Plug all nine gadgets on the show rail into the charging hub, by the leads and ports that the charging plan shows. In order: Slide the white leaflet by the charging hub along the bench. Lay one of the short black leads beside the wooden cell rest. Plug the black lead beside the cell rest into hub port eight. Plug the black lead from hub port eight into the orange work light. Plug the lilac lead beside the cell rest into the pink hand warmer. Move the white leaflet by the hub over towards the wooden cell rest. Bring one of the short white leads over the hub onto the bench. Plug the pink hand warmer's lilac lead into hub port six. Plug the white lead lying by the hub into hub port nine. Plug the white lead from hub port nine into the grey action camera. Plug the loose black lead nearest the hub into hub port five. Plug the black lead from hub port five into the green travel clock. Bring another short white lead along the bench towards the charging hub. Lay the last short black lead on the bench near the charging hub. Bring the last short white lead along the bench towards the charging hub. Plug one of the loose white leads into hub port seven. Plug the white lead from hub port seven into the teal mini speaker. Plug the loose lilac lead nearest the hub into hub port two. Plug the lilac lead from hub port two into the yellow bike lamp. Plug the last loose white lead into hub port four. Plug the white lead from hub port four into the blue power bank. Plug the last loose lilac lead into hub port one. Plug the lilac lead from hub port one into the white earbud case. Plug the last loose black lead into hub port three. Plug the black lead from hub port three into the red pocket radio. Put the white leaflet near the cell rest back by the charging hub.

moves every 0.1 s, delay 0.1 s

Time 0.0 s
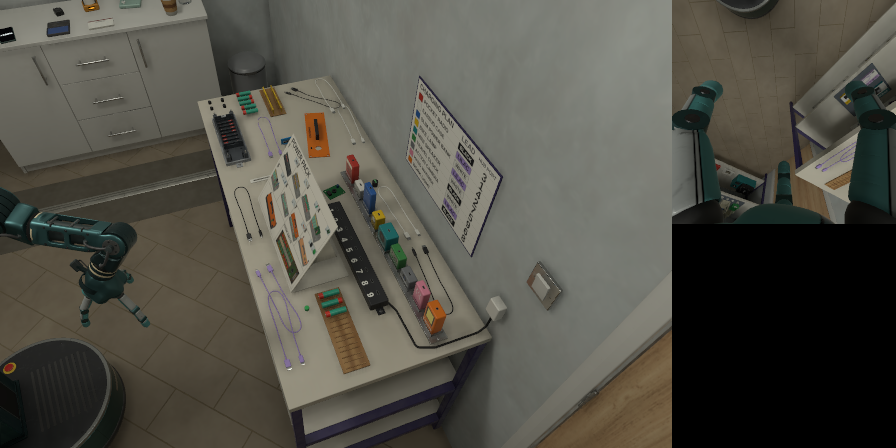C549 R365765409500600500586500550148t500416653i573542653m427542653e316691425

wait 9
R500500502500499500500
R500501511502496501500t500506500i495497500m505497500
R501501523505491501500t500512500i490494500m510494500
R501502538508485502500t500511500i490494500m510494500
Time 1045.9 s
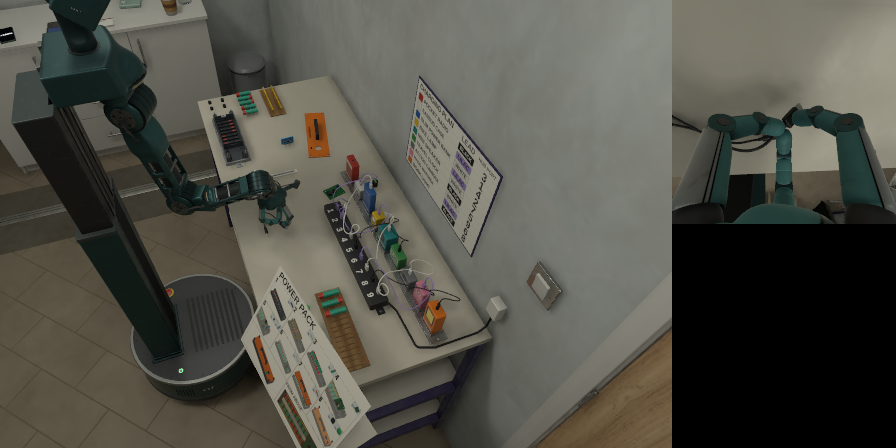C549 R454807516515598491496491400008t500492637i517510647m492504637e383772510

Ri495497502
Ri492496500
Ri492496500
Ri492496500
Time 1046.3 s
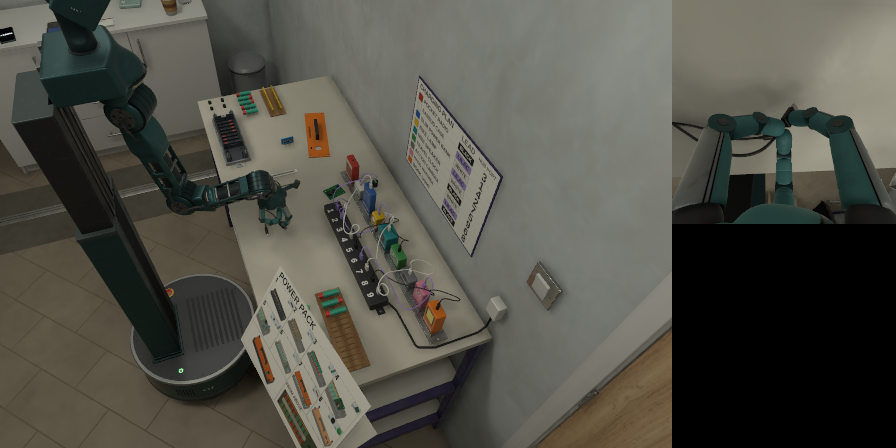C549 R454807516515598491496491400005t500492637i513508650m493504637e383772510

Ri492496500
Ri493496500
Ri495497500
hold
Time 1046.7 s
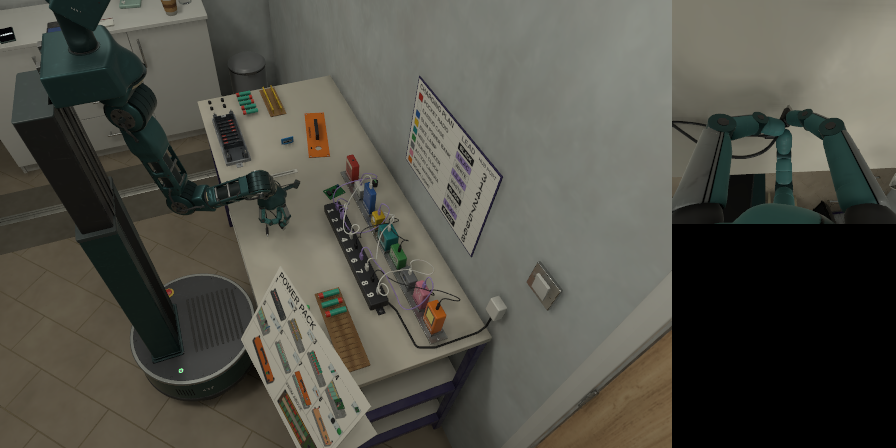C549 R454807516515598491496491400003t500491637i510506653m493504637e383772510

hold
hold
hold
hold
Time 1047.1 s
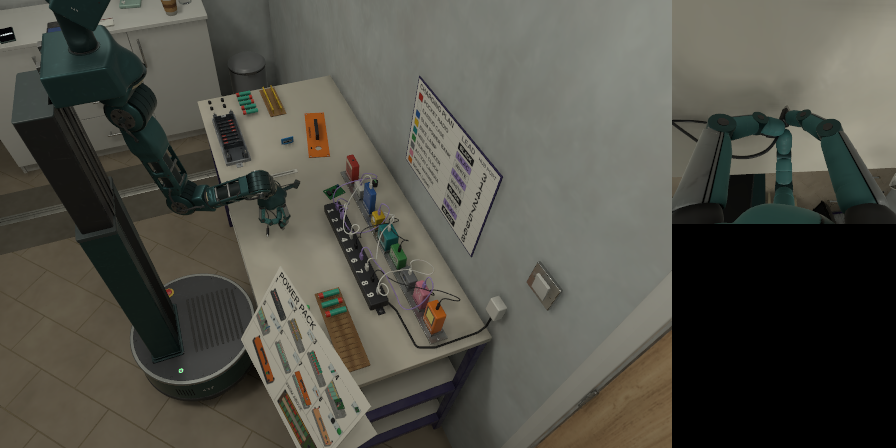C549 R454807516515598491496491400002t500491637i510506654m493504637e383772510

hold
hold
hold
hold
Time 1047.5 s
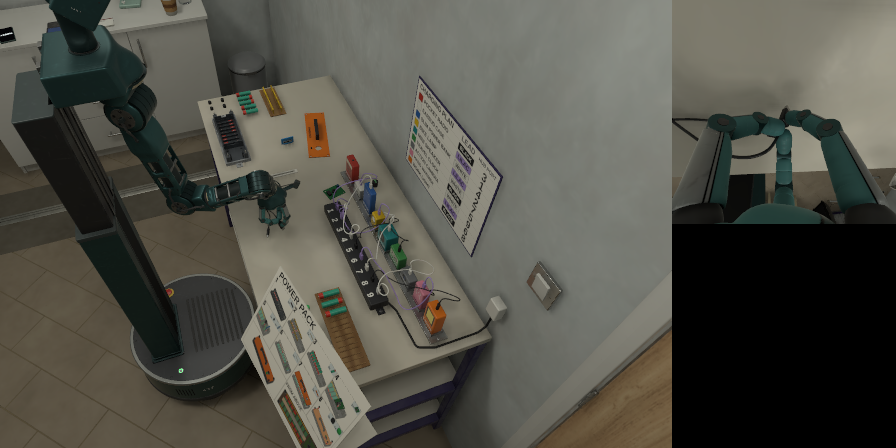C549 R454807516515598491496491400002t500491637i510506654m493504637e383772510

hold
hold
hold
hold
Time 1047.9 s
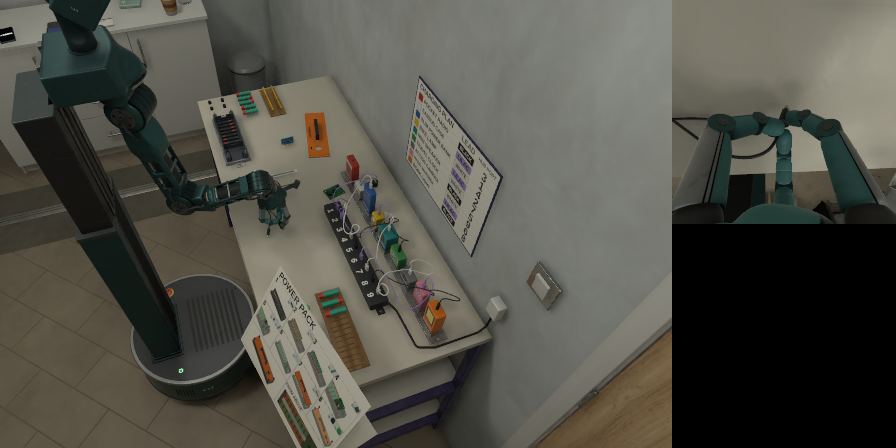C549 R454807516515598491496491400002t500491637i510506654m493504637e383772510

hold
hold
hold
hold
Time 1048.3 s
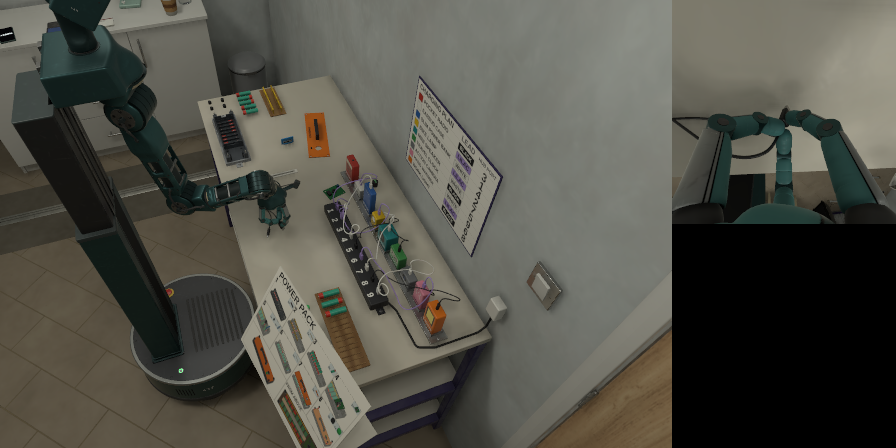C549 R454807516515598491496491400002t500491637i510506654m493504637e383772510

hold
hold
hold
hold
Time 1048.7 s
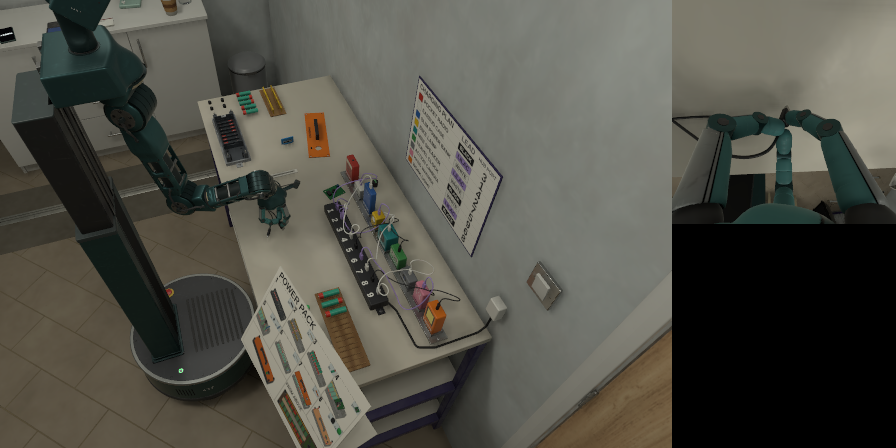C549 R454807516515598491496491400002t500491637i510506654m493504637e383772510

hold
hold
hold
hold
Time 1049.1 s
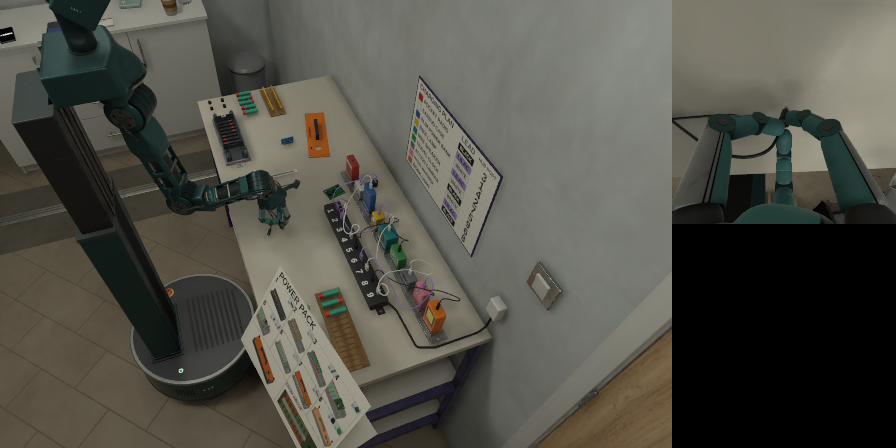C549 R454807516515598491496491400002t500491637i510506654m493504637e383772510

hold
hold
hold
hold
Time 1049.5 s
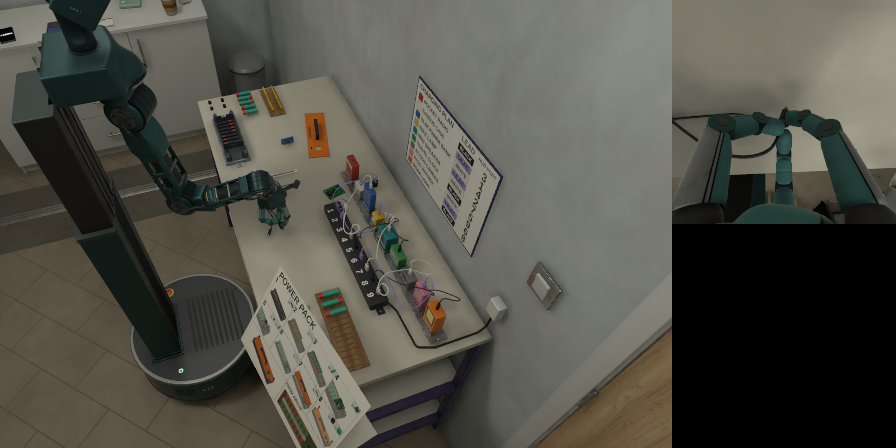C549 R454807516515598491496491400002t500491637i509505654m493504637e383772510

hold
hold
hold
hold
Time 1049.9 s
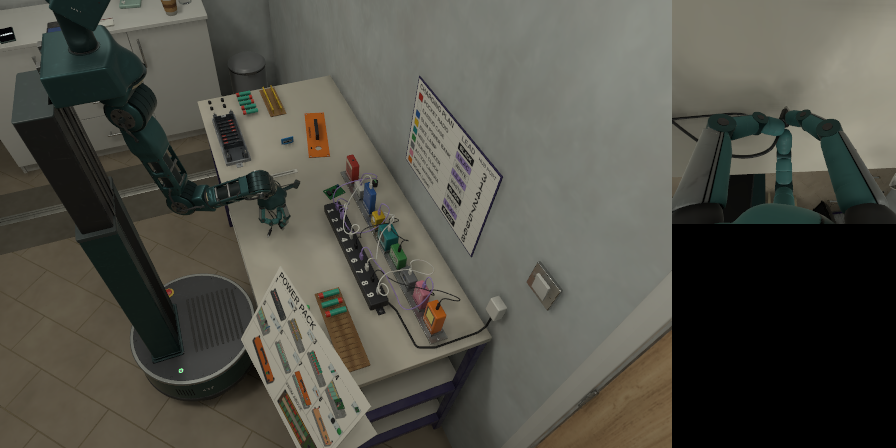C549 R454807516515598491496491400002t500491637i509505654m493504637e383772510

hold
hold
hold
hold
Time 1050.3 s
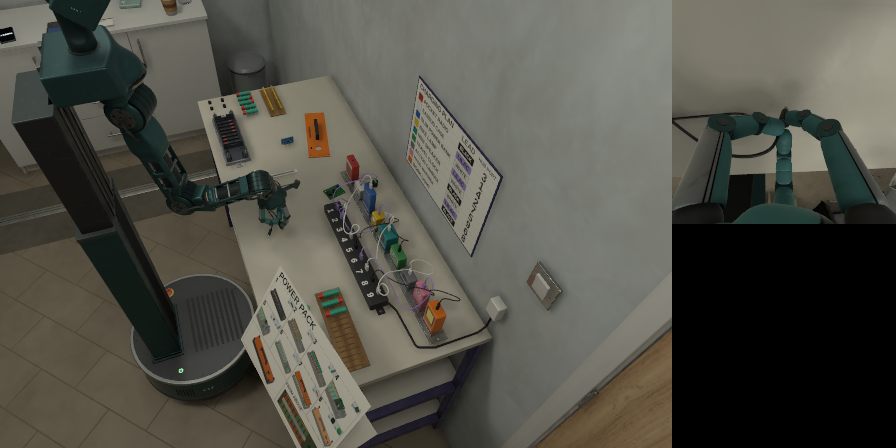C549 R454807516515598491496491400002t500491637i509505654m493504637e383772510

hold
hold
hold
hold
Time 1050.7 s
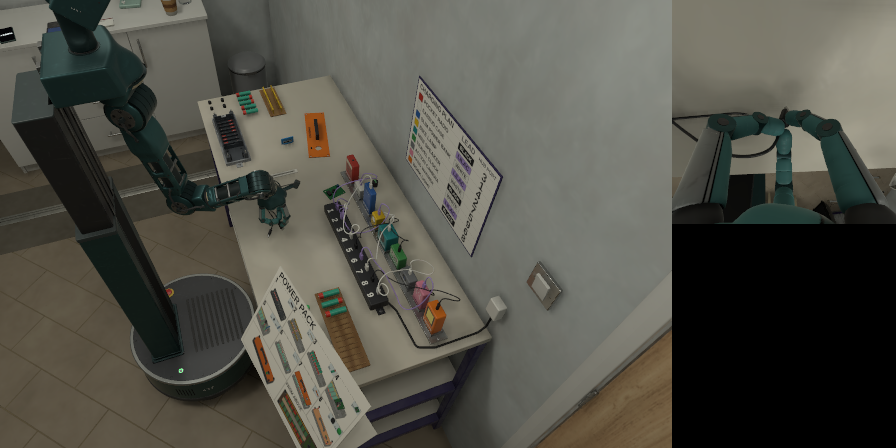C549 R454807516515598491496491400002t500491637i509505654m493504637e383772510

hold
hold
R500499501501500500500i505503499
R499497503i508504500
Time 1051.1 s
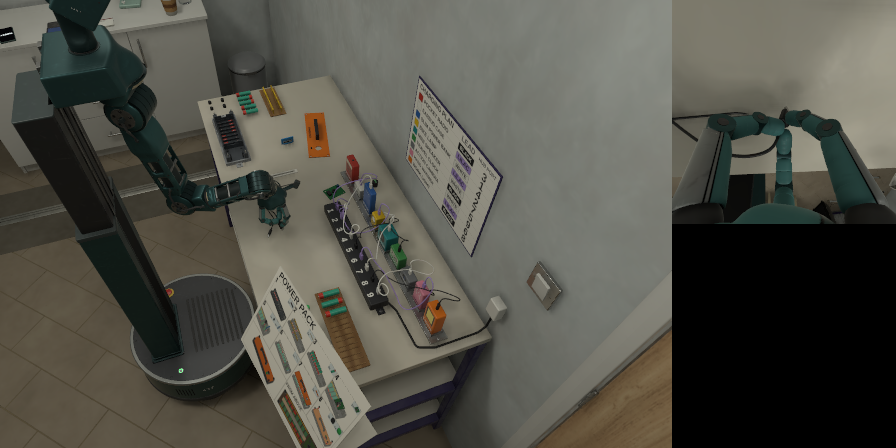C549 R454807516515598491496491400002t500491637i509505654m493504637e383772510

R498493505503500500500i508504500
R497490507504500500500i504502499
R497487510506501499500i498499499
R497484513507501499500i496498499
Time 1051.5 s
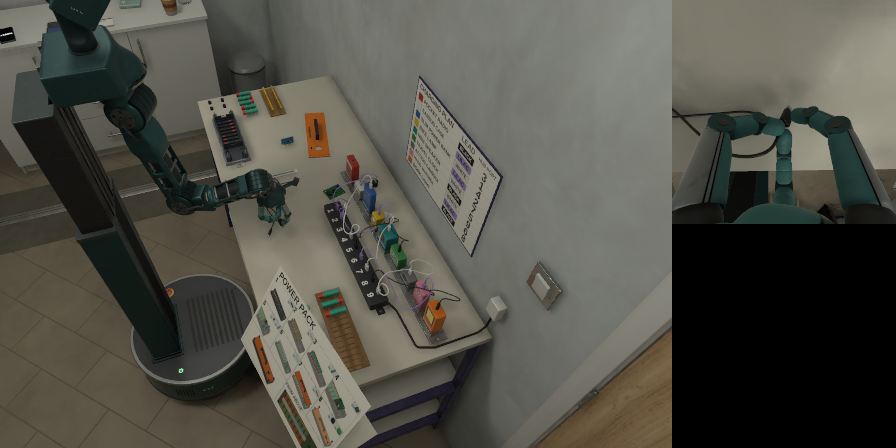C549 R453805518515599495496495400007t500491637i516509653m493504636e383772510

R496479515508501499500
R496474516509501498500
R496469518511500498500
R495465519512500498500
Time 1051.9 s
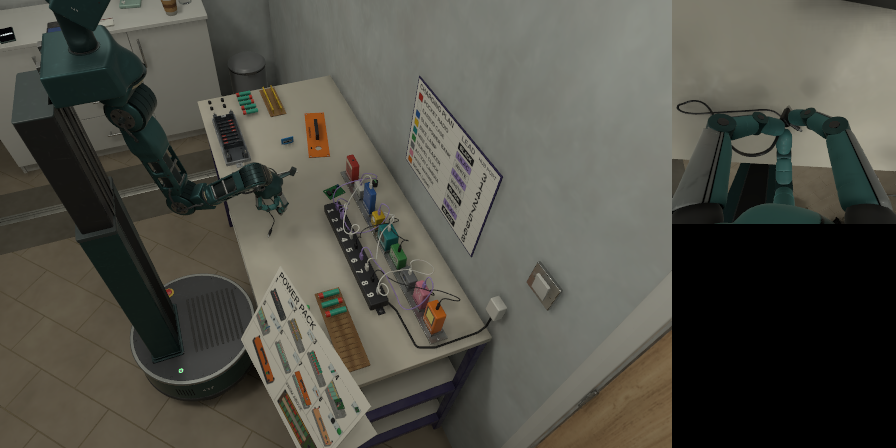C549 R451796524517598505495506400004t500491637i513507652m493504636e383772510

R494460520513499498500
R494456520514498498500
R494451518513497497500
R494448517512496497500
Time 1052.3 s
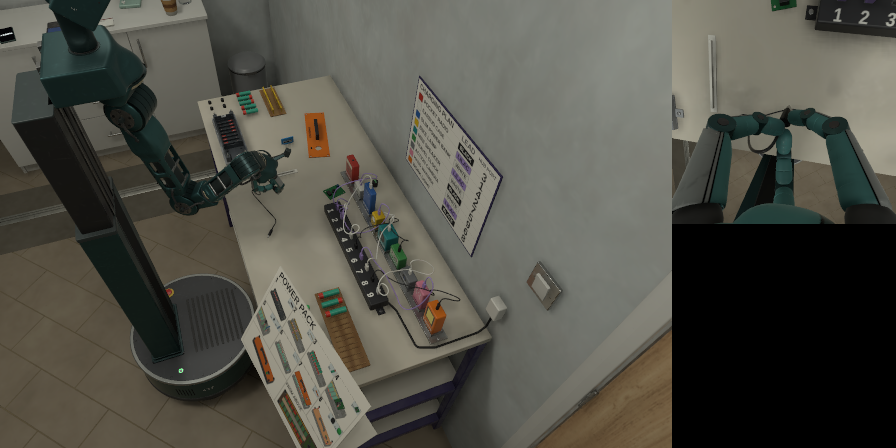C549 R449779533520595523497524403004t500491637i513507652m493504636e387771509

R494447514511495496500
R495447511510494496500
R496447507508493495500
R498447504506493495500
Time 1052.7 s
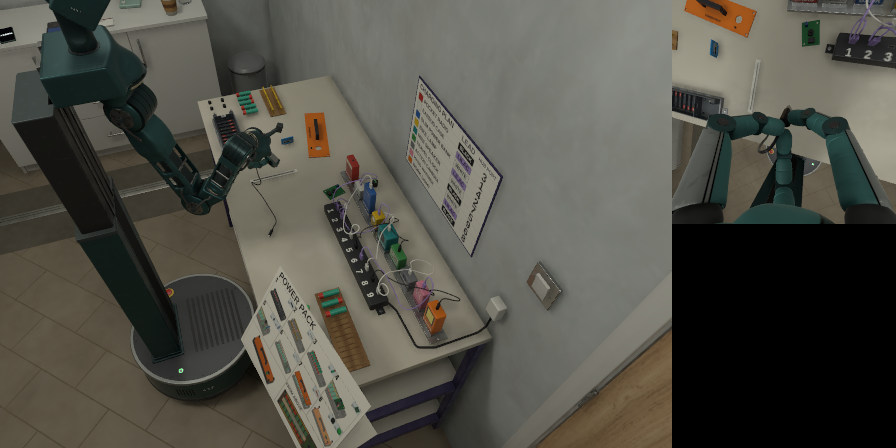C549 R447757540524589539505539408004t500491637i513507652m493504636e398768507

R499447501504493494500
R499447499503493493500
R499448497501493492500
R500447496500494491500
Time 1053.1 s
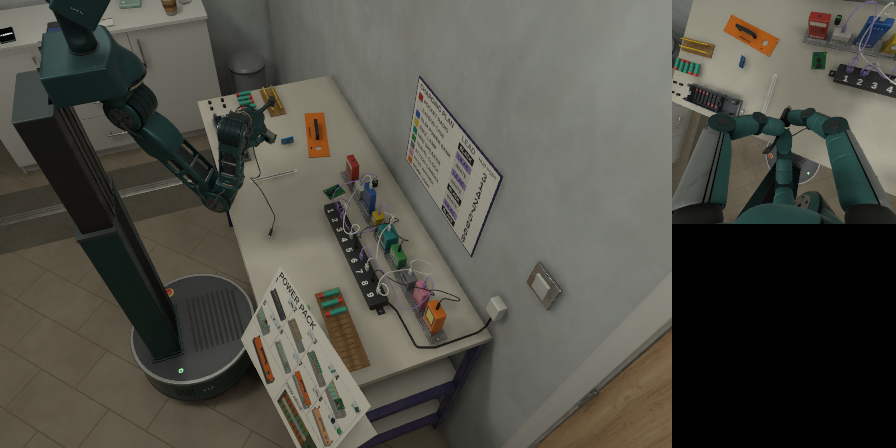C549 R446735541528584547518544412004t500491637i513507652m493504636e416758502

R500449495499494491500
R500450494498494491500
R499453494497495492500
R497457495497496492500
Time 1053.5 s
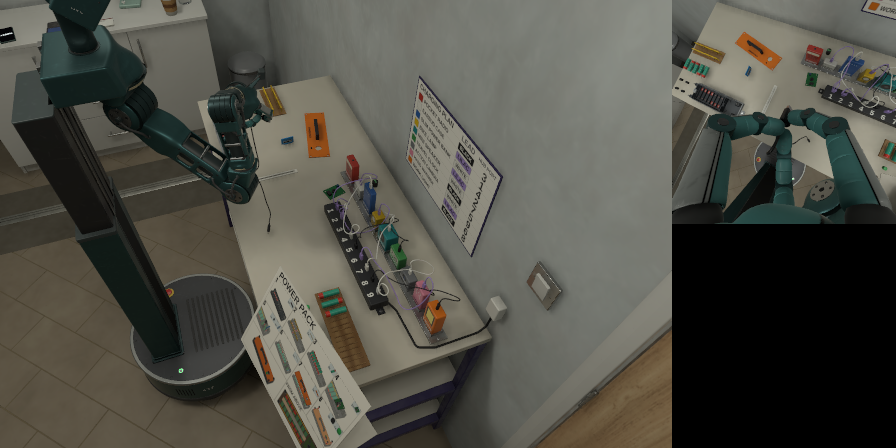C549 R446713538534581548531539413004t500491637i513507652m493504636e434740495

R496462497498497492500
R496466497498498493500
R497471498498498494500
R497475498499498495500
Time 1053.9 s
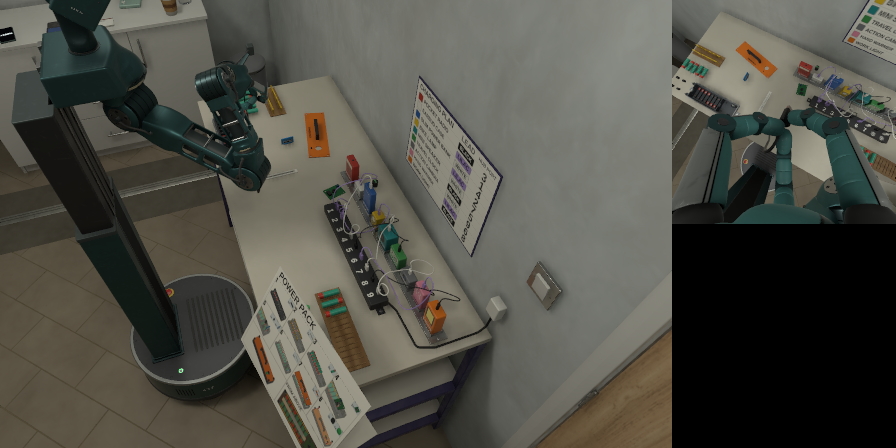C549 R445697537541578547539532413004t500491637i513507652m493504636e444721490

R498479499499499496500
R498483499499499497500
R499489499
R500493499500500499500
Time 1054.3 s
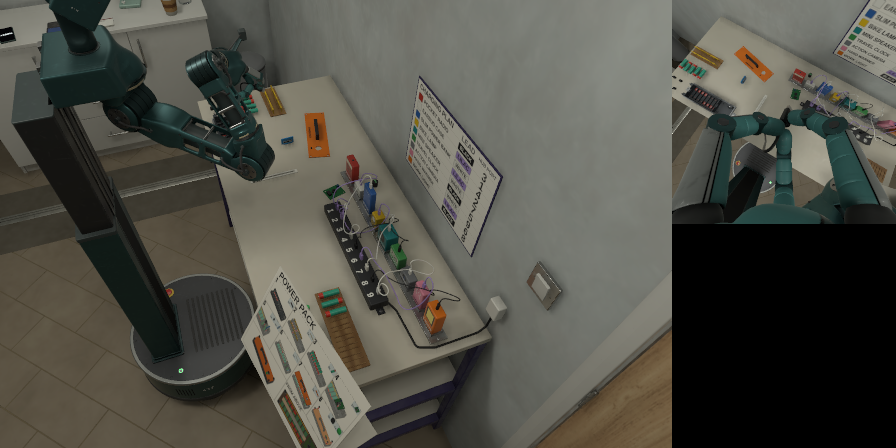C549 R444687536545577546542527414004t500491637i513507652m493504636e447710488

R500496500
hold
hold
R500500500
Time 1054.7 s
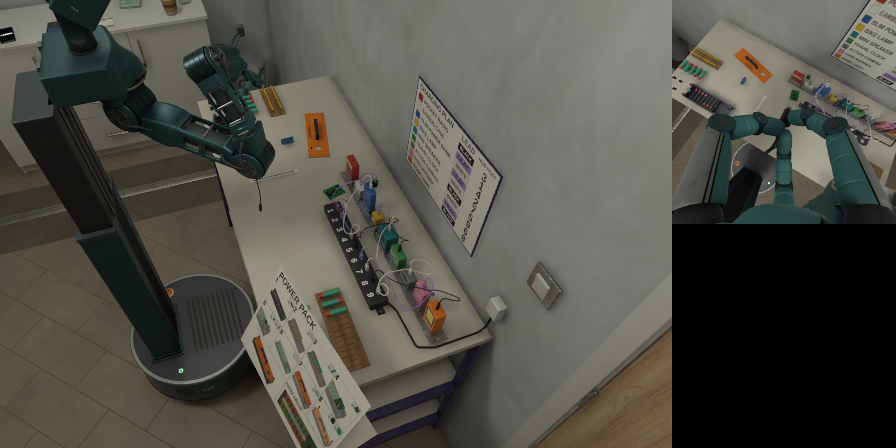C549 R444685536545576546543527414004t500491637i513507652m493504636e447708487

hold
hold
hold
hold
